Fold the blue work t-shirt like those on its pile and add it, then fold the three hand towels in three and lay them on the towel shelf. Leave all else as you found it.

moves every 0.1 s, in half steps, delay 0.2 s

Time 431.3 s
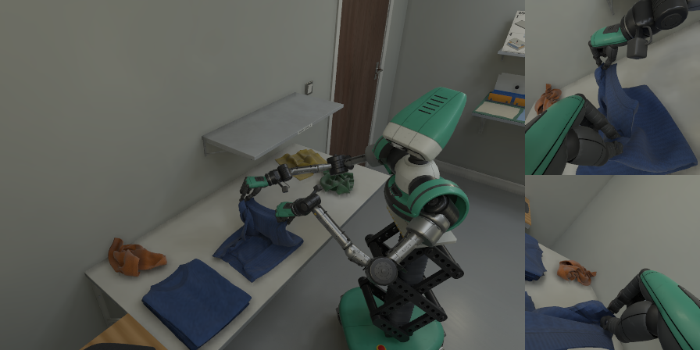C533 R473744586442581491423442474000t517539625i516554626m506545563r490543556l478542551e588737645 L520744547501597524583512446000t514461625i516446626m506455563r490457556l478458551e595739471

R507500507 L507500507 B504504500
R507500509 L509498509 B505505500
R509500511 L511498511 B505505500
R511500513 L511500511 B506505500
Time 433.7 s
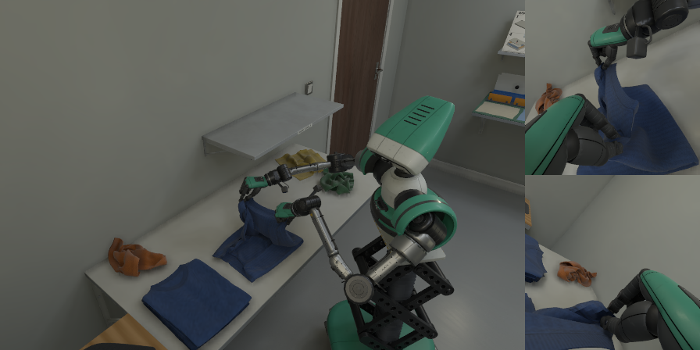C533 R473744585442581490423442474000t517539625i516554626m506545563r490543556l478542551e588733646 L519744546501597524583512446000t514461625i516446626m506455563r490457556l478458551e572744456

R522498524 L522500524 B512512501
R522498524 L522500522 B512512500
R522498522 L522498522 B512512500
R520500522 L520500522 B511511500
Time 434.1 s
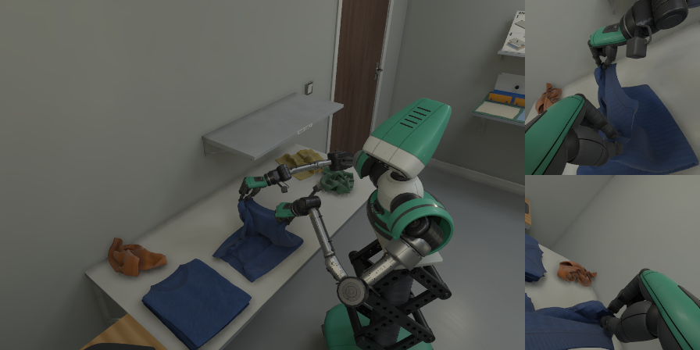C533 R473745585443581490423442474000t517539625i516554626m506545563r490543556l478542551e588730645 L519744546501597524584512446000t514461625i516446626m506455563r490457556l478458551e567744453

R518500522 L518498522 B510510500
R518498522 L520498522 B510510500
R518498520 L520498520 B509510500
R518498517 L518500517 B509509500
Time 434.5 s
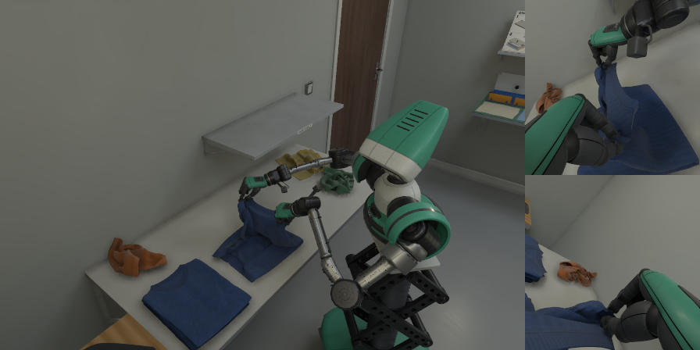C533 R472745585443581490423442474000t517539625i516554626m506545563r490543556l478542551e589727644 L519744546501597524584512446000t514461625i516446626m506455563r490457556l478458551e563745452

R515500515 L515500515 B508508500
R513498515 L514498517 B508507501
R512500517 L511498515 B507507500
R513500513 L511498513 B506506500
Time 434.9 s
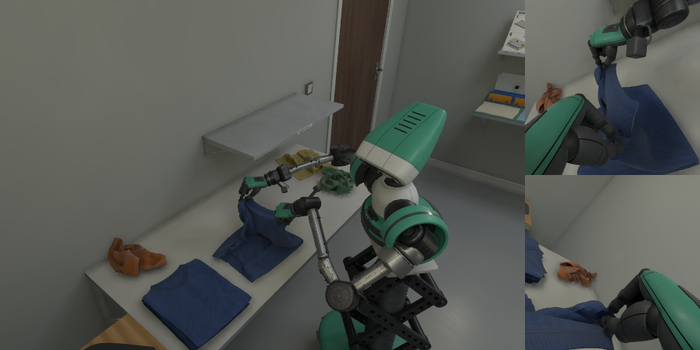C533 R472744584443581490423442474000t517539625i516554626m506545563r490543556l478542551e589721643 L519744546501597524584512446000t514461625i516446626m506455563r490457556l478458551e558745451

R511498511 L511500511 B505506500
R511498507 L511500509 B505505500
R507498507 L509500507 B504504500
R505500508 L505500506 B503502500
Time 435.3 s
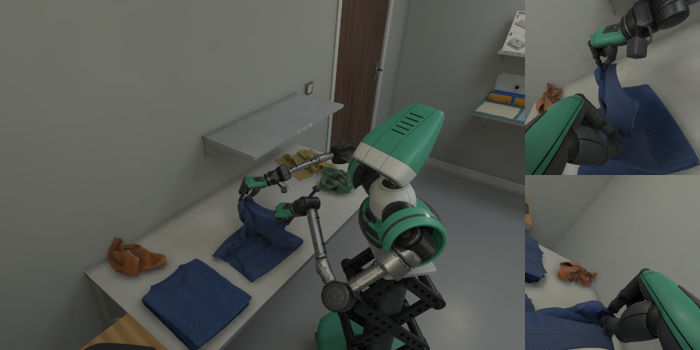C533 R472745584443581490423443474000t517539625i516554626m506545563r490543556l478542551e590718642 L519744546501597524584512446000t514461625i516446626m506455563r490457556l478458551e556745450

L505498506 B502502500
R504498504 L504498504
hold
hold
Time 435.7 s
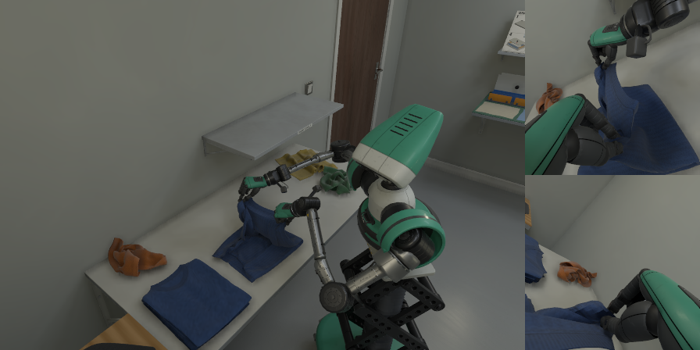C533 R472745584443581490423443474000t517539625i516554626m506545563r490543556l478542551e590716642 L519744546501597524584512446000t514461625i516446626m506455563r490457556l478458551e555746450

R500500500
hold
hold
hold
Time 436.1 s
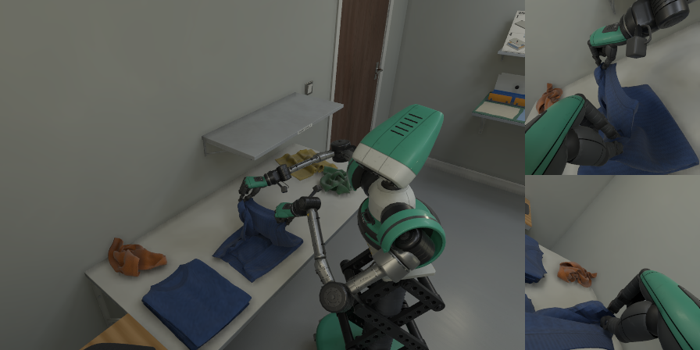C533 R472744584443581490422443474000t517539625i516554626m506545563r490543556l478542551e590716642 L519744546501597524584512446000t514461625i516446626m506455563r490457556l478458551e555746450

hold
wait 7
R496506496502504496500 L495506494502500498500
R489512489505508490500 L491512489
R484516481509510485500 L484520483504500496500
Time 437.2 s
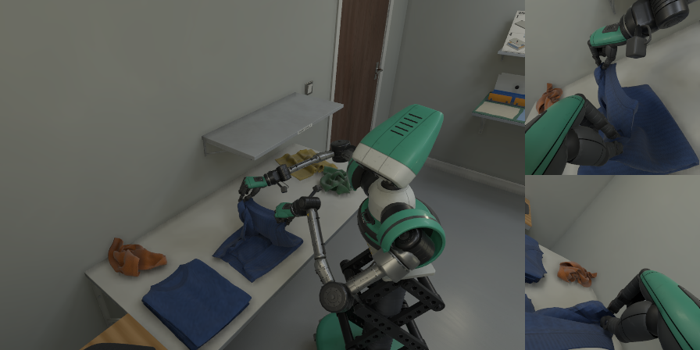C533 R472745584443582491422443474000t517539625i516554626m506545563r490543556l478542551e590716642 L519744546501597524583512446000t514461625i516446626m506455563r490457556l478458551e555746450

R480520478511510483500 L480524480503502494500
R478524476510512481500 L478528476505502492500
R476528474510516477500 L476528474505502492500
R475530472512516475500 L476530474505500492500
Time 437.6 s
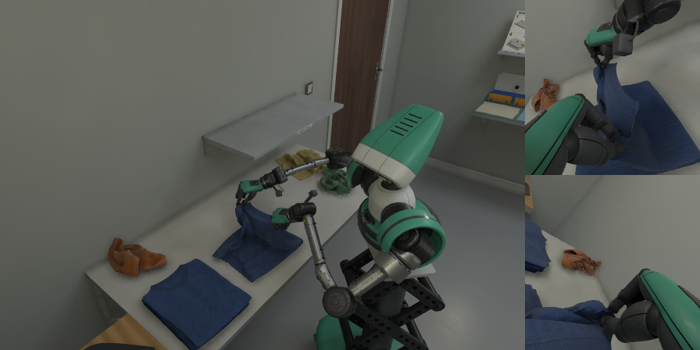C533 R469749581452588499415453476000t517539625i516554626m506545563r490543556l478542551e583724638 L515749543505596526584510446000t514461625i516446626m506455563r490457556l478458551e557747447

R475530470514516475500 L473532472507500491500
R473530470514516477500 L473534472507502491500
R473530470514518477500 L473534472505502492500
R473530472514518477500 L476532474505500493500
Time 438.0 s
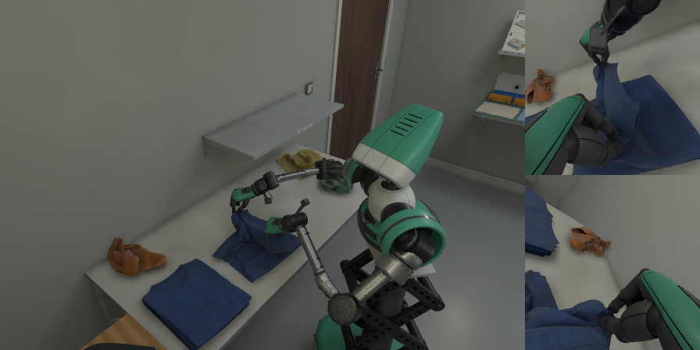C533 R464756576469594512406471483000t517538625i516554626m506545563r490543556l478542551e570733628 L510755537512594531584507446000t514461625i516446626m506455563r490457556l478458551e561749442

R476530474512516477500 L476530474505500493500
R478528476510514479500 L478528476505502493500
R480524478510512481500 L480524480505502493500
R482518481509510483500 L484520483503500494500
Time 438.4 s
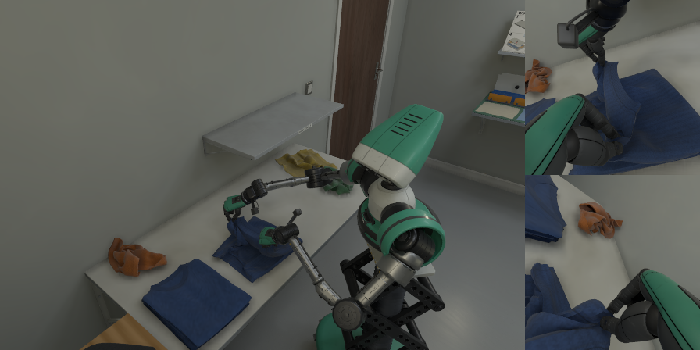C533 R459762571487596523401489493000t517538625i516554626m506545563r490543556l478542551e557736614 L505762532517592534584505445000t514461625i516446626m506455563r490457556l478458551e564751438

R487514485507508487500 L487516485504500496500
R493508493 L493510493502500498500
hold
R500500500500500500500
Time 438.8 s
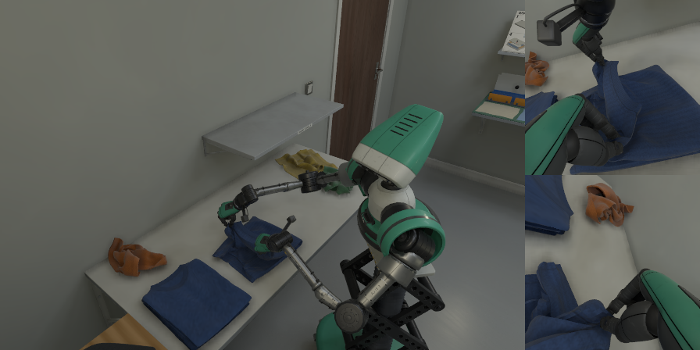C533 R456766567500596529400500499000t516538625i516554626m506545563r490543556l478542551e549735604 L502766528521591537583503445000t514461625i516446626m506455563r490457556l478458551e565751437

hold
hold
hold
hold
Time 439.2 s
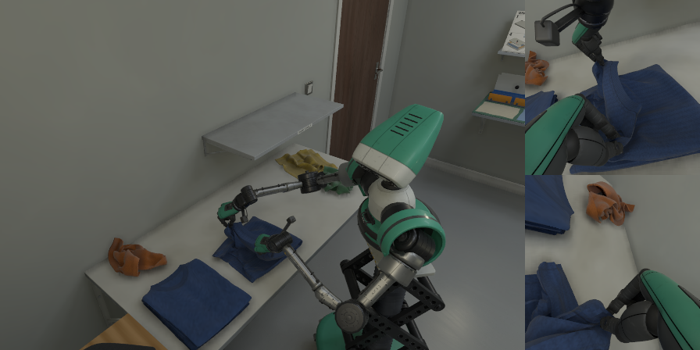C533 R456766567500596529400500499000t516538625i516554626m506545563r490543556l478542551e549735603 L502766529521591537583503445000t514461625i516446626m506455563r490457556l478458551e565751437

hold
R502498502
R504498504 L504500504 B502502500
R507500507 L507500507 B503503500
R509500509 L509500509 B505505500
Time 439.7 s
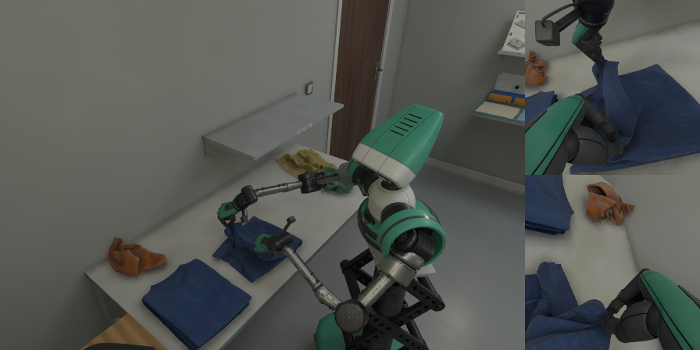C533 R456766567500596529400500499000t516538625i516554626m506545563r490543556l478542551e549735603 L502766529521591537583503445000t514461625i516446626m506455563r490457556l478458551e565751437

R511500511 L511500509 B506506500
R513498515 L513498515 B507508500
R516500517 L516498517 B508508499
R518498519 L518498519 B509509499
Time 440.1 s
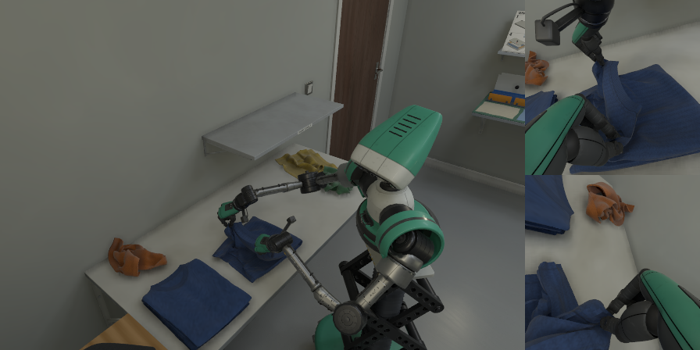C533 R456766567500596529400500499000t516538625i516554626m506545563r490543556l478542551e548735603 L502766529521591537583503445000t514461625i516446626m506455563r490457556l478458551e564752436

R520498522 L520500520 B510510500
R520500524 L522500524 B511511500
R522500522 L522500524 B512512500
R522498522 L522500524 B512512499
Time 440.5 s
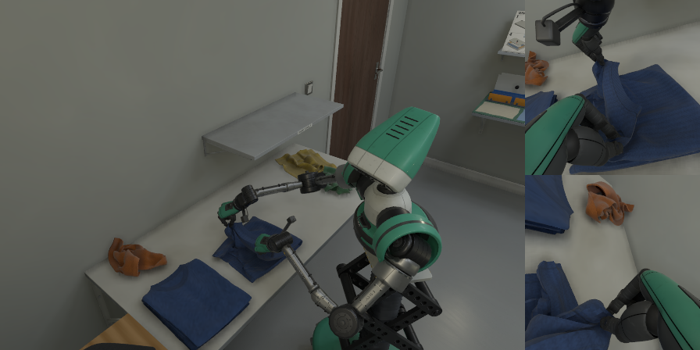C533 R456766567500596529400500499000t516538625i516554626m506545563r490543556l478542551e548736604 L502766529521591537583503445000t514461625i516446626m506455563r490457556l478458551e560753433

R522500524 L522500522 B512512500
R522498524e521490528 L524498524 B511512500
R522498524 L522498524 B511512500
R520498522 L522498522 B511511499
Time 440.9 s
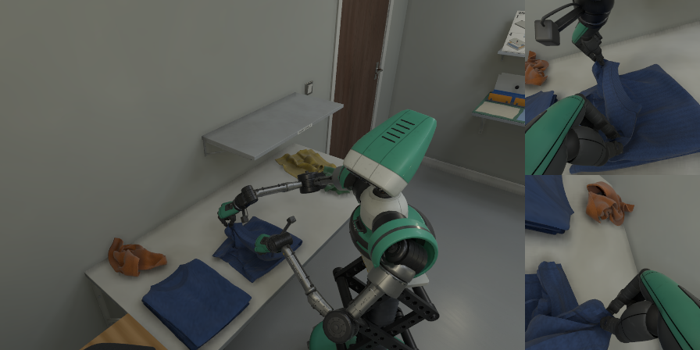C533 R456766567500596529400500499000t516538625i516554626m506545563r490543556l478542551e548736604 L502766529521591537583503445000t514461625i516446626m506455563r490457556l478458551e556754431

R520500520 L520500520 B510510499
R516500519 L516500521 B509509500
R516500519 L516498519 B508508500
R513498515 L515498515 B507507500
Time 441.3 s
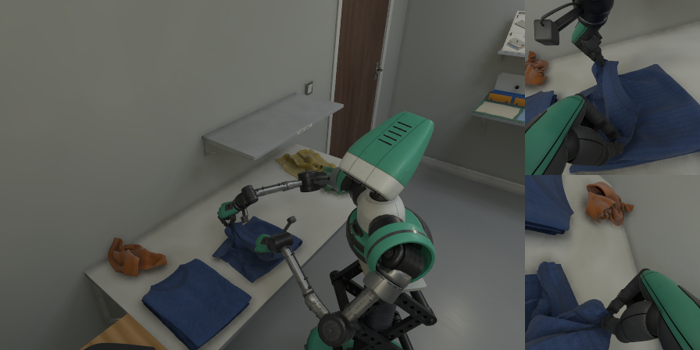C533 R457766567500596529400500500000t516538625i516554626m506545563r490543556l478542551e548734604 L502766529521591537583503445000t514461625i516446626m506455563r490457556l478458551e552755428

R511500513 L513500511 B506506500
R509498507 L509500509 B505505500
R507498505 L507500505 B503503500
L502500504
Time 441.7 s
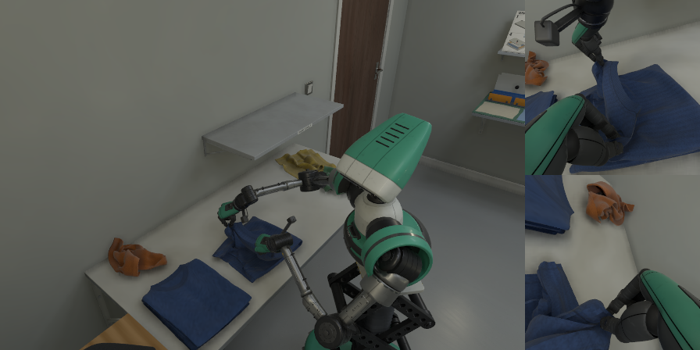C533 R456766567500596529400500500000t516538625i516554626m506545563r490543556l478542551e548733604 L502766529521591537583503445000t514461625i516446626m506455563r490457556l478458551e549756427

hold
L502498502
hold
hold
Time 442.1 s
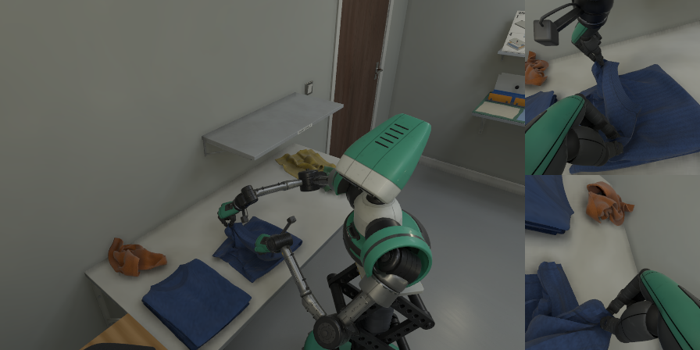C533 R457766567500596529400500500000t516538625i516554626m506545563r490543556l478542551e548733604 L502766529521591537583503445000t514461625i516446626m506455563r490457556l478458551e549756427

hold
hold
hold
hold
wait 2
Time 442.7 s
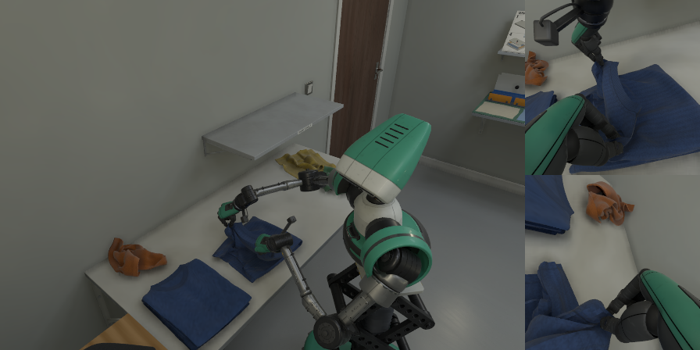C533 R457766567500596529400500500000t516538625i516554626m506545563r490543556l478542551e548733604 L503766529521591537583503445000t514461625i516446626m506455563r490457556l478458551e549756427

R495506494504504498500 L496504496502500498500
R491512489507510493500 L491510491504500496500
R484516483509514489500 L484518483503502494500
R480520482511518487500 L480520482505502492500
R478522478513520487500t502530487 L478522480507502491500
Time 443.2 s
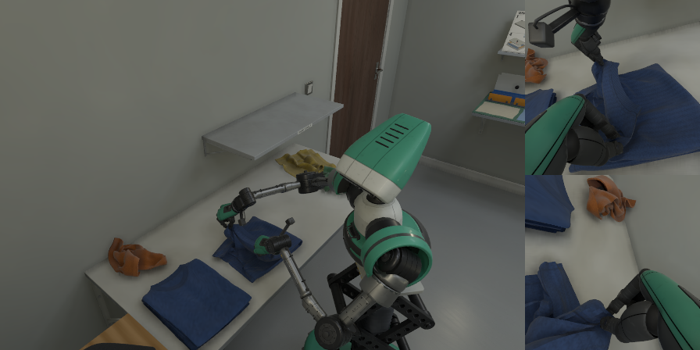C533 R455768566504595532400503504000t516538625i516554626m506545563r490543556l478542551e546734602 L501768528523590538583502445000t514461625i516446626m506455563r490457556l478458551e549756426

R478524476515522487500 L478524478507502491500
R478524476517522486500 L476526476505502492500
R478526476517522486500 L476526478505502490500
R478524478515520487500 L478524480507500489500
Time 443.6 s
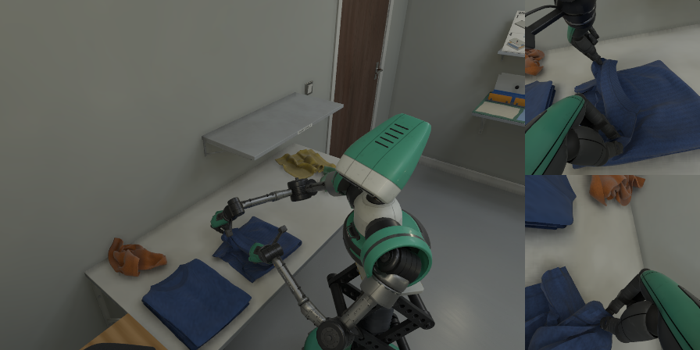C533 R451773562519590539403512520000t516538625i516554626m506545563r490543556l478542551e536736590 L497773524530586541582499443000t514461625i516446626m506455563r490457556l478458551e551757424

R480522480513518487500 L480522482507500491500
R484518483511514489500 L484518483505502493500
R489514487507512493500 L489514487504502496500
R493508493504506498500 L493506493
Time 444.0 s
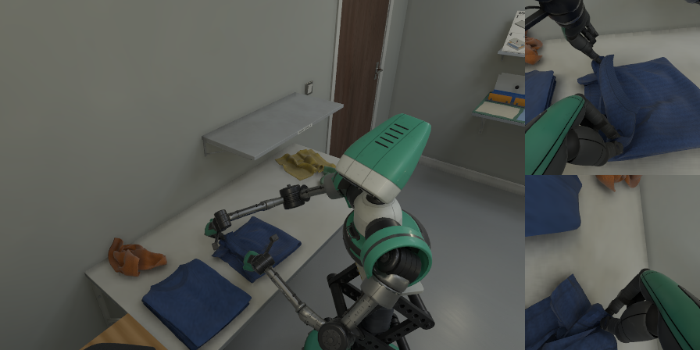C533 R447777558534583544408519535000t516537626i516553626m506545563r490543556l478542551e527734574 L493777520536582545582496442000t514461625i516446626m506455563r490457556l478458551e551757423

R498502496502502500500 L498502498
hold
hold
hold
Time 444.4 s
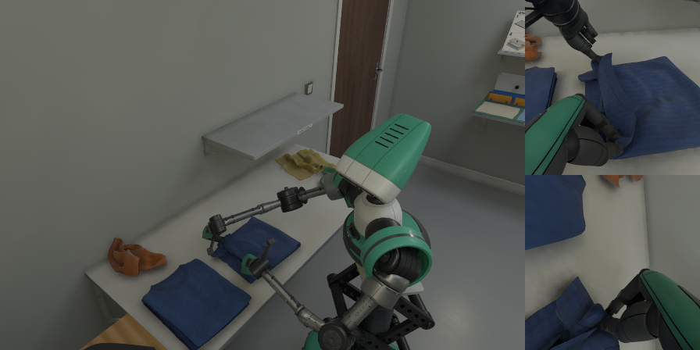C533 R446779556538581545410520539000t516537626i516553626m506545563r490543556l478542551e524733568 L492779518537581546581496442000t514461625i516446626m506455563r490457556l478458551e551757422

hold
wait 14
R496504496502502500500 L497504494502500498500
R491510493506504499500 L493510489504500496500
R487516487508506497500 L489516485504500496500
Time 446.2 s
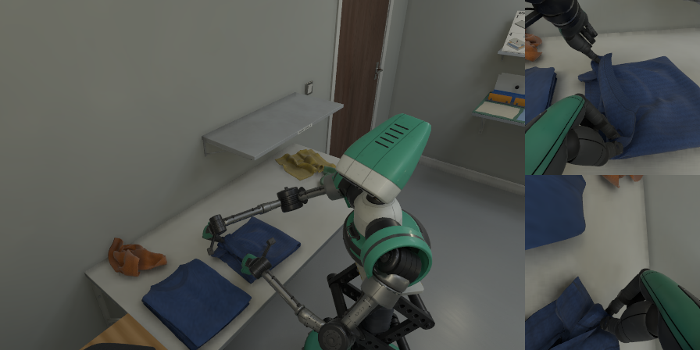C533 R446779556538581545410520539000t516537626i516553626m506545563r490543556l478542551e524733568 L492779518537581546581496442000t514461625i516446626m506455563r490457556l478458551e551757422

R485518485508506499500 L488518483506500495500
R487516485508504499500 L491518485506500495500
R489512489508504499500 L493514487504500496500
R493508495 L495506494
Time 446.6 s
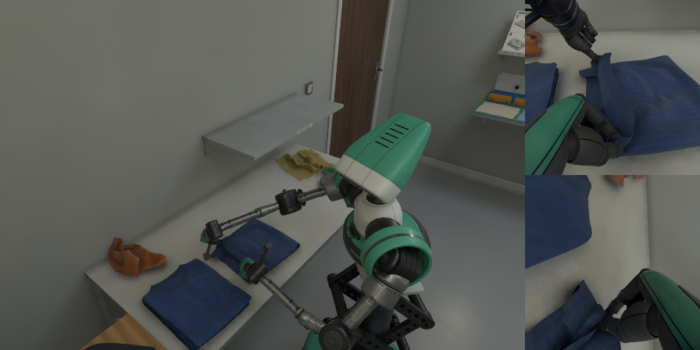C533 R444782554540578547412519543000t516537626i516553626m506545563r490543556l478542551e522731560 L490782516540578548581495442000t514461625i516446626m506455563r490457556l478458551e552757422

hold
R500500500 L500500500
hold
hold
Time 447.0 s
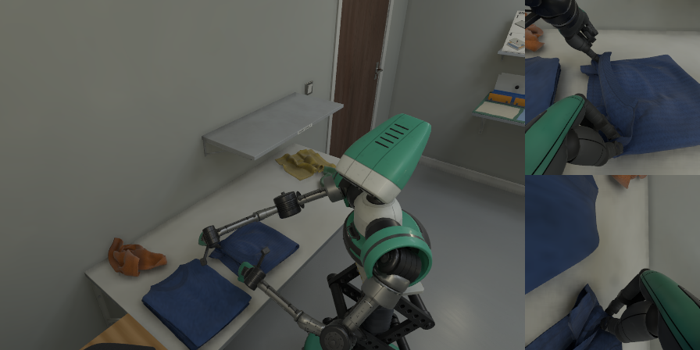C533 R442784553542576549413518546000t516537626i516553626m506545563r490543556l478542551e521729553 L489784514541577549581494441000t514461625i516446626m506455563r490457556l478458551e552757422

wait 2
Rt502524490i504478490m500499502r500500501l500500501 Lt503477490i504523490m500500501r500501501l500500501
Rt500504497i501499498m500499505r500499502l501499503 Lt502498497i501502498m500501505r500501502l501502503
Rt499485499i498521500m500499510r500496506l501498507 Lt501517499i498479500m500499507r500503506l501503505
Rt499479499i498523499m500499509r500498505l500498504 Lt501522499i498476499m500501509r500502506l500501504
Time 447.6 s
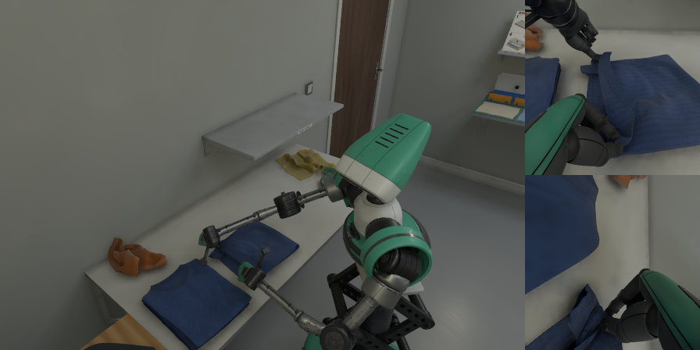C533 R442784553541576549413518546000t516537626i517553626m506545564r490543556l478541551e521729553 L489784514541577549581494441000t514462625i517446626m506455563r490457556l478458551e553757422

Rt499478500i498523499m500500505r500499504 Lt500522500i498475498r500501504l500501503
Rt500489500i500509499m500500502r500500502l500500502 Lt500510500i499490499m500501504r500500502
Rt500497500i500502500m500500501r500500502 Li500498500r500500502l500500502
Rr500500502 Li500502501r500500502l501500502
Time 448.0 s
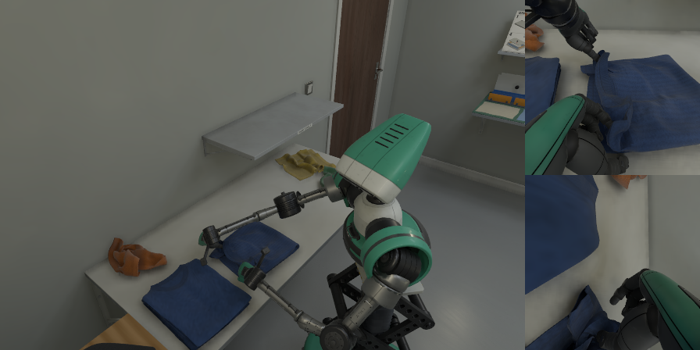C533 R442784553541576549413518546028t515517624i515577625m506543573r490540562l478539556e521729553 L489784514541577549581494441029t515483624i515422625m506457573r490460562l478461556e553757422

Rr500500502l501500502 Lr500500502
Rr500500502 Lr500500502l501500502
Ll500500501
Rr500500501
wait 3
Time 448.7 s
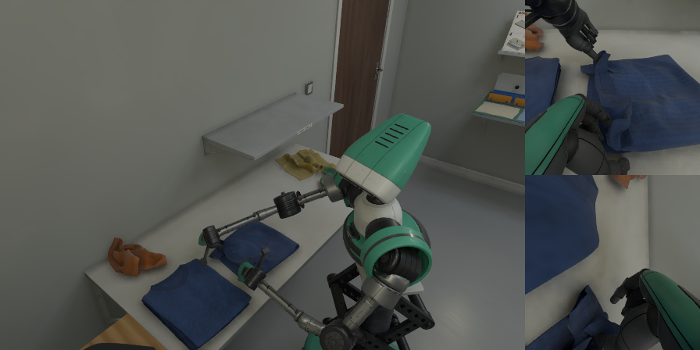C533 R442784553541576549413518546029t515517624i515577625m507543574r490540566l479539560e521729553 L489784514541577549581494441029t515484624i515423625m506456574r490460566l479461559e553757422

hold
L502500502
hold
hold
L500498500
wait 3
R487486489498500502500 L491488485498500502500
R472474476496500504500 L483476469496500502500
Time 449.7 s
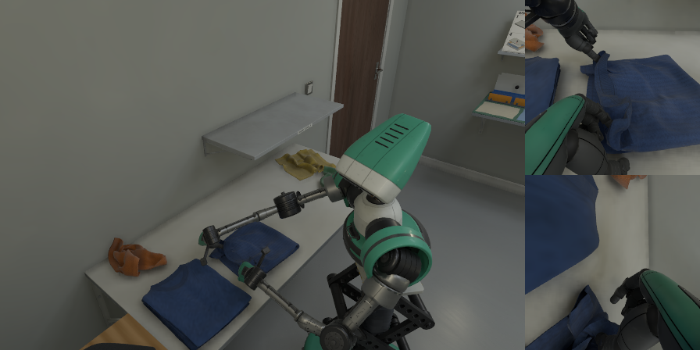C533 R442784553541576549413518546029t515517624i515577625m506543574r490540566l479539560e521729553 L489784514541577549581494441029t515484624i515423625m506456574r490460566l479461559e553757422

R465466469494500505500 L476466458494500505500
R465466467492498505500 L478464456495500507500
R472464476489498509500 L485464467491500509500
R483466489487496513500 L492466483487502511500
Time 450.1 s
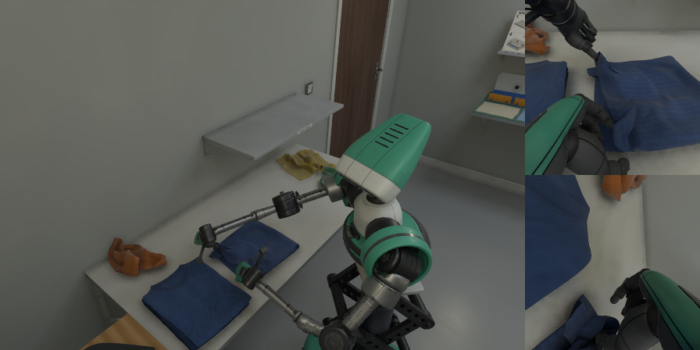C533 R437779548540579547412517545029t515517624i515577625m506543574r490540566l479539560e518720542 L485779508539579547581495442029t515484624i515423625m506456574r490460566l479461559e551754418

R490468501483496514500e503522580 L499468492483502514500
R494468503479494516500 L500464496481502518500
R496466500478494518500 L501464494480502518500
R498468500478492518500 L503468494478502518500
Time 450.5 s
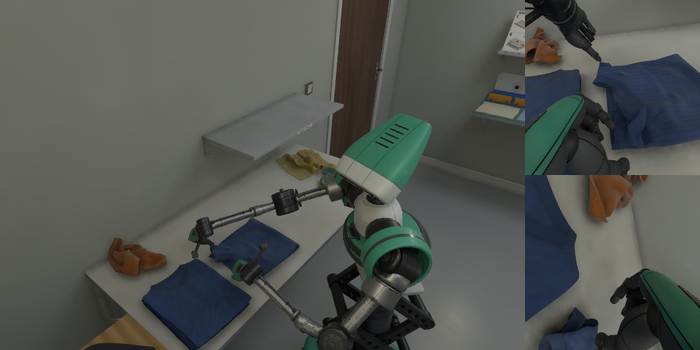C533 R433772545531587539410514541029t515516624i515577625m506543574r490540566l479539560e518723554 L483772504532586539581496442029t515484624i515423625m506456574r490460566l479461559e548751415

R498472502477492516500 L504474496480502518500
R498478504479494516500 L504478500481502516500
R500484504481496514500 L502484502483502514500
R500490502485496511500 L502490502487502511500
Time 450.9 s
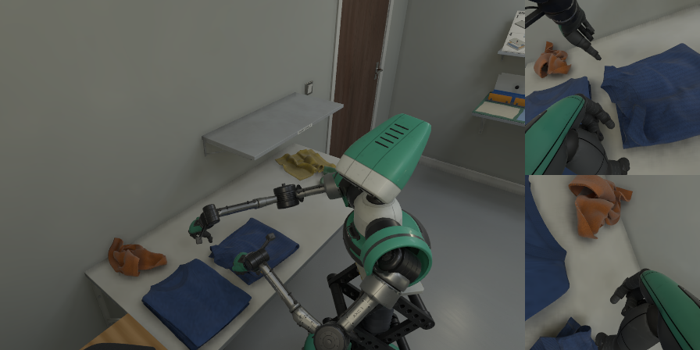C533 R432766545519594528406509534029t515516624i515577625m506543574r490540566l479539560e521726564 L483766502522594526581498441029t515484624i515423625m506456574r490460566l479461559e545748414

R502494502491496507500 L502494502491502509500
hold
R500498500498500500500
hold
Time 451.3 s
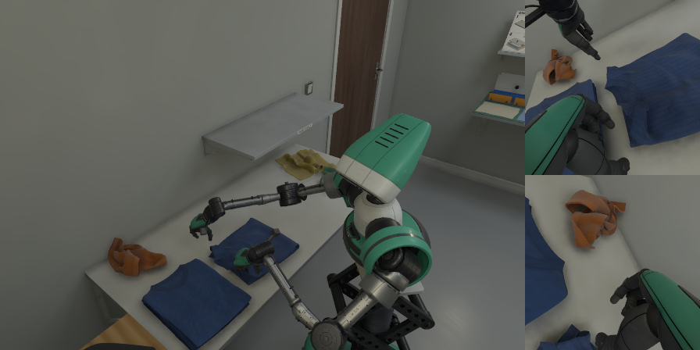C533 R432764545510598517405504530029t515516624i515577625m506543574r490540566l479539560e524729572 L483764502513598516580499440029t515484624i515423625m506456574r490460566l479461559e543746415

hold
hold
hold
L508506517494500505500t500495500i500505500
L515512539487498511500t500489500i500511500
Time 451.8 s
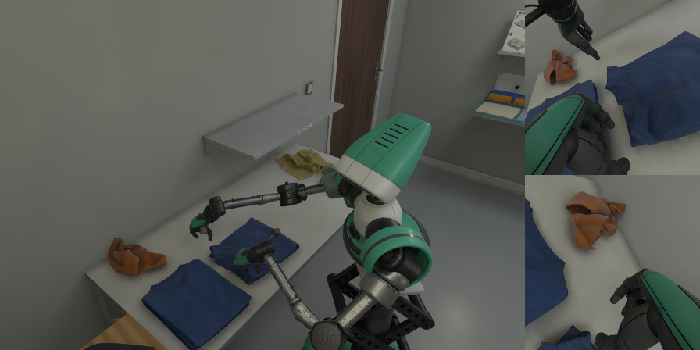C533 R432764545510598517405505531029t515516624i515577625m506543574r490540566l479539560e524729572 L483764502513598516580499440029t515484624i515423625m506456574r490460566l479461559e543746415

L523518560481498516500t500496500i500504500
L526522570480498518500t501488498i502512498m500500498r500500498l500499498
L529524574478498518500t500498500i500504500m500500501r500500501l501500500
L528524570478498518500t500497500m500500501r500500501l500500501
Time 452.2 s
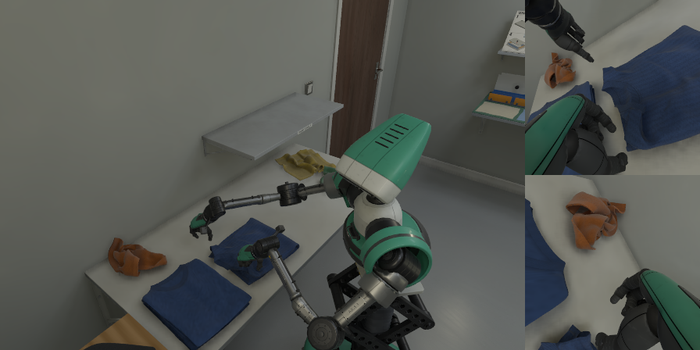C533 R432764545510598517405505531029t515516624i515577625m506543574r490540566l479539560e524729572 L486767509507599509581500441018t515476624i515430626m506456574r490460566l479461559e541747420

L526520562481498518500t500499500i500502500m500500501r500500501l500500501
L518516549485498513500t501487497i502513496m500500498r500500498l500500498
L511508529491498507500t500499500i500503500m499500500r500500499l501500500
Li499496501m500500501r500500501l500500501
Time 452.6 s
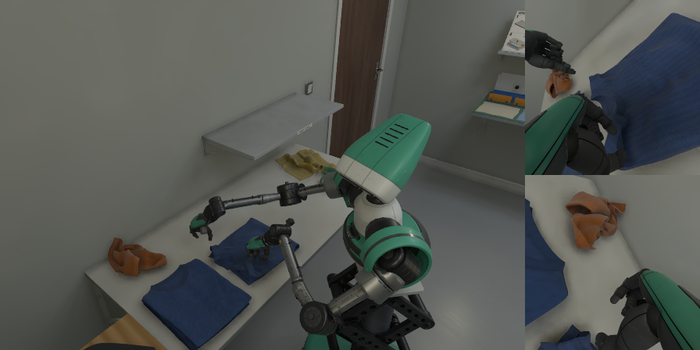C533 R432764545510598517405505531029t515516624i515577625m506543574r490540566l479539560e524729572 L491772522494600493582501442012t515473624i515435625m507457574r490460566l479461560e538747433

Lm500500501r500500501
hold
hold
hold
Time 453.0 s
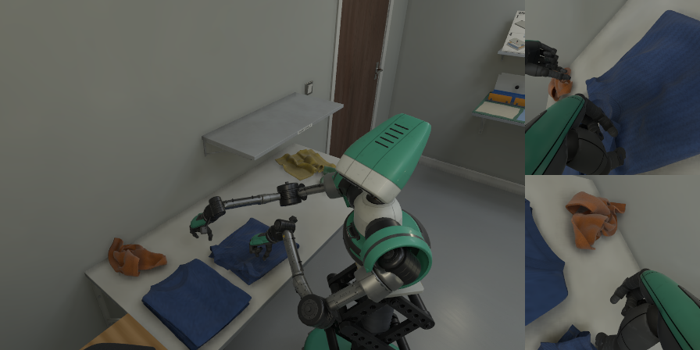C533 R432764545510598517405505531029t515516624i515577625m506543574r490540566l479539560e524729572 L492773526491599489582501443009t515471624i515436625m506456574r490460566l479461560e537747437

L498514504500500502500e498498500
L497530510498500502500
L495540512496500502500
L493540515496500504500
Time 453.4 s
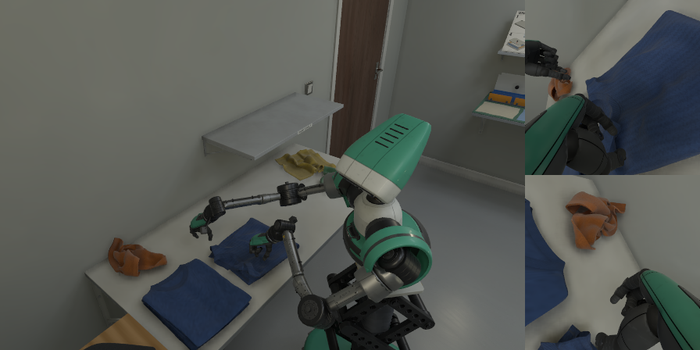C533 R432764545510598517405505531029t515516624i515577625m506543574r490540566l479539560e524729572 L492774526491599489582501443011t515471624i515435625m506456574r490460566l478461560e537747437

L493538513496500504500
L493534509496500504500
L492522501496500504500
L489510491
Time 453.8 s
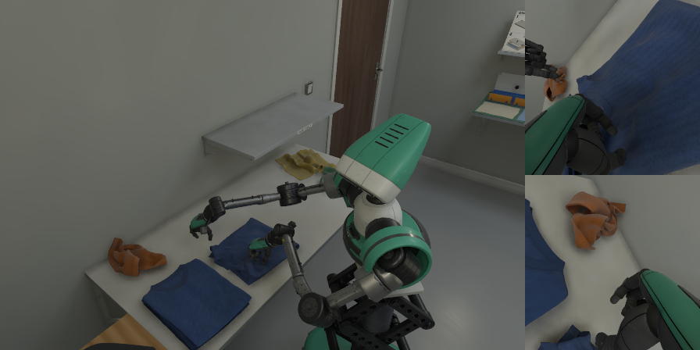C533 R432764545510598517405505531029t515516624i515577625m506543574r490540566l479539560e524729572 L490783529488598486582502443011t515471624i515435625m506456574r490460566l478461560e538748440

L475500472498500502500
L464496457
L462484453
L466476459
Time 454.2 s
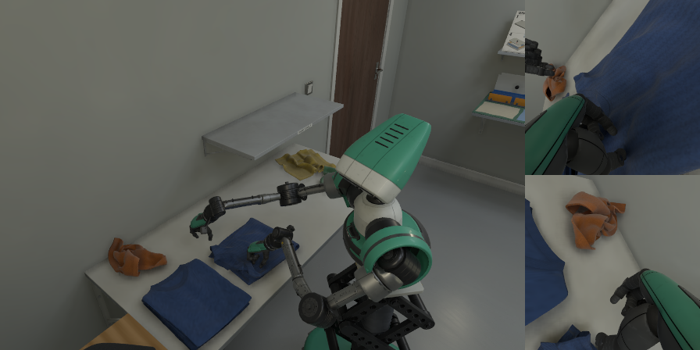C533 R432764545510598517405505531029t515516624i515577625m506543574r490540566l479539560e524729572 L487785527487598484582502443011t515471624i515435625m506456574r490460566l478461560e538748439

L468472461502500498500
L468476459506500495500
L466482453507500493500e497484462
L466488451509500491500
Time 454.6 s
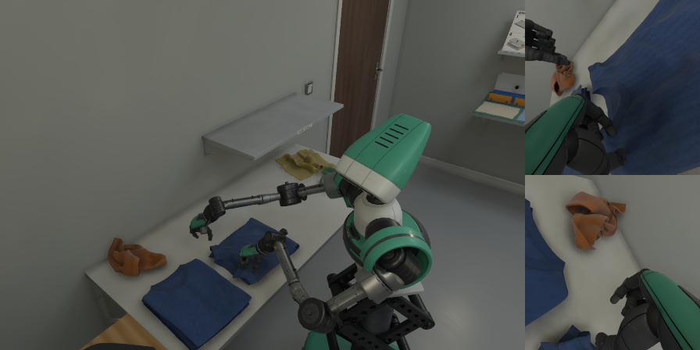C533 R432764545510598517405505531029t515516624i515577625m506543574r490540566l479539560e524729572 L480781518487598485582502443011t515471624i515435625m506456574r490460566l478461560e537746432

L471486446511500491500
L479482446511500491500
L492478455511500491500
L505474467511502491500
